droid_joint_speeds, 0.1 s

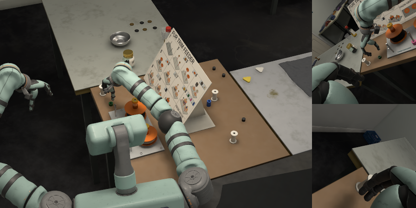R joints 113 26 -47 41 84 -83 37, 799 -26 68, -1 0 -100, 92 39 -1, 40, tips 13 13 105, 17 66 105, 3 66 106. L joints 120 81 -52 87 141 -105 30, 610 244 252, -1 0 -100, -71 71 0, 81, tips 13 11 103, 18 -89 104, 4 -89 106. Torso joints 43. Base. Camera -731 103 1428, 71 -16 -68, -21 -98 0

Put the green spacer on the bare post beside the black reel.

[-0.10, -0.08, -0.03, -0.14, -0.12, 0.19, -0.05, 0.50, 0.000, 0.000, 0.000, 0.000, 0.000, 0.000, 0.000, 0.000, 0.000, 0.00, 0.00, 0.00, 0.00, 0.00, 0.00, 0.00, 0.00, 0.000, 0.000, 0.000, 0.000, 0.000, 0.000, 0.000, 0.000, 0.000, 0.000, 0.000, 0.000, 0.00]
